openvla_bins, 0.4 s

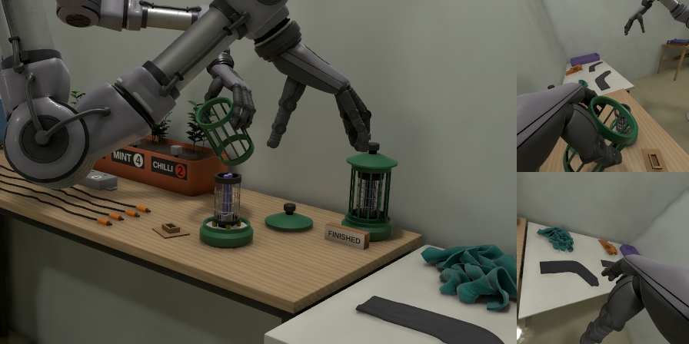R 80 -44 1057, -3 97 26, 99 0 13, 96, tips 15 -12 123, 26 105 124, 5 106 125, -16 106 122, -40 102 103. L -85 -115 1705, -26 95 -15, -78 -11 61, 77, tips 16 -1 124, 25 -95 125, 5 -90 126, -15 -93 122, -36 -83 111. Base. Camera 1362, 4 -97 -25

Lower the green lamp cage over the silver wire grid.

128 128 128 128 128 128 255 128 128 128 128 128 128 128 128 128 128 128 128 128 128 128 134 108 97 87 95 149 164 128 128 128 128 128 128 128 128 128 128 128 128 128 128 128 128 128 128
